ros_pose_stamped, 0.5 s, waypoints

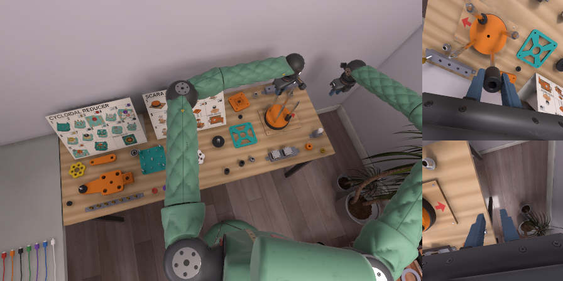R 936 -438 180, 1 0 -100, 33 -94 0, 28. L 856 -111 285, 1 0 -100, -57 82 0, 29. Base. Camera 170 178 1329, 35 3 -94, 8 -100 0
right_pose: {position: {x: 0.9359, y: -0.4379, z: 0.1799}, orientation: {x: 0.986, y: 0.170, z: 0.003, w: 0.002}}
right_gripper: {position: 0.0277}
left_pose: {position: {x: 0.8561, y: -0.1111, z: 0.2847}, orientation: {x: -0.299, y: 0.954, z: 0.001, w: 0.003}}
left_gripper: {position: 0.0285}
base: {forward: 0.0000, left: 0.0000, turn_left: 0.000}

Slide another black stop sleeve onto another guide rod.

right_pose: {position: {x: 0.9359, y: -0.4380, z: 0.1798}, orientation: {x: 0.986, y: 0.170, z: 0.003, w: 0.002}}
left_pose: {position: {x: 0.8557, y: -0.1116, z: 0.2737}, orientation: {x: -0.299, y: 0.954, z: 0.001, w: 0.003}}
left_gripper: {position: 0.0189}
